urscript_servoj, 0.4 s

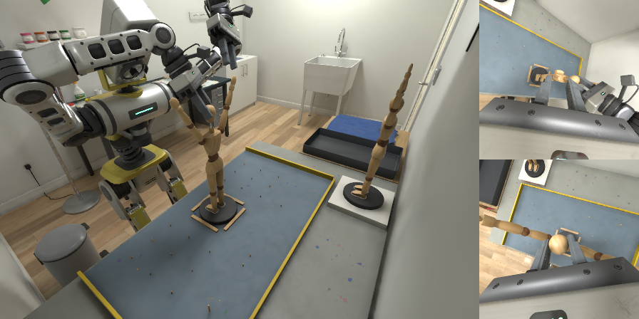R joints 136 23 -98 95 -67 75 44, 439 -3 397, 43 25 -87, 50 -87 0, 33. L joints 141 47 -88 96 -61 84 67, 411 135 500, 50 -41 -77, 0 -88 47, 29. Torso joints 395. Base. Camera 867 -454 643, -49 68 -55, 82 58 -2
servoj([2.3770, 0.4019, -1.7106, 1.6634, -1.1700, 1.3058, 0.7603]) # right
rq_move(177) # right
servoj([2.4529, 0.8167, -1.5323, 1.6821, -1.0697, 1.4747, 1.1738]) # left
rq_move(188) # left
set_torso([0.395])
set_base([0.000, 0.000, 0.0000])

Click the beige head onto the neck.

servoj([2.3653, 0.4073, -1.7198, 1.6837, -1.1866, 1.2871, 0.7711]) # right
rq_move(201) # right
